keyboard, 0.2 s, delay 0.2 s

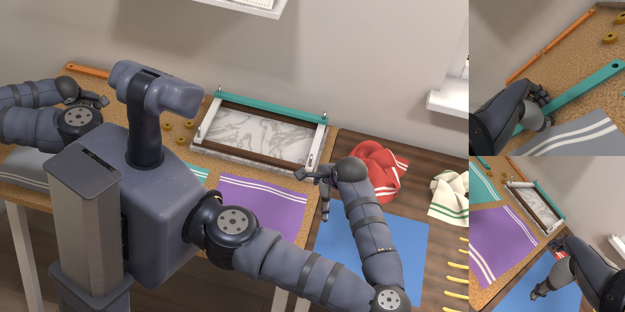R 309 1213 1144, 0 100 0, -4 0 100, 96, tips 15 -12 123, 21 106 124, 4 106 125, -13 107 122, -28 104 102. L -312 1346 1525, 0 100 0, -26 0 -97, 28, tips 15 -25 124, 21 -68 125, 4 -68 125, -13 -69 121, -28 -71 110. Base. Camera 2144, 5 69 72, 100 -8 0

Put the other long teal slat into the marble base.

L> f1
